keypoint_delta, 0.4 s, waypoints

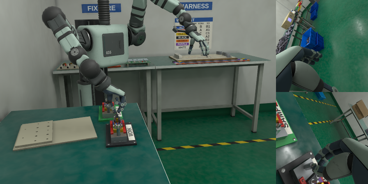R -94 341 942, 0 100 -1, 90 1 44, 6, tips 10 31 104, 19 53 105, 5 46 104, -9 36 47. L 310 180 1357, 0 100 0, -66 0 75, 81, tips 13 10 103, 18 -89 104, 3 -89 105, -11 -90 102. Base. Camera 416, -1 27 96, 100 3 0

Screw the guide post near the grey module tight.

R502499499517500478480500523t502495500i500501500m500506501r500499506 L501501499
